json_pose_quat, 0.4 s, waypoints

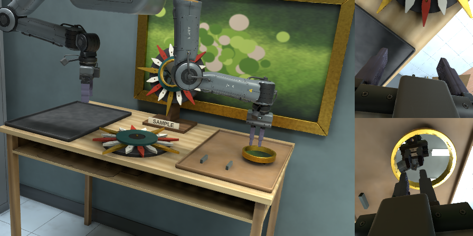R 252 -491 880, 0 1 -100, 19 -98 -1, 22. L 31 145 993, 0 0 -100, -87 -50 0, 94. Base. Camera -1137 -743 1358, 88 38 -28, 41 -91 9
{"right": {"position": [0.252, -0.491, 0.880], "rotation": [0.005, -0.995, -0.095, 0.000], "gripper": 0.022}, "left": {"position": [0.031, 0.145, 0.993], "rotation": [0.001, -0.866, 0.500, 0.003], "gripper": 0.094}, "base": [0.000, 0.000, 0.000]}

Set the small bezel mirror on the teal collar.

{"right": {"position": [0.275, -0.569, 0.884], "rotation": [0.001, -0.995, -0.103, 0.001]}}
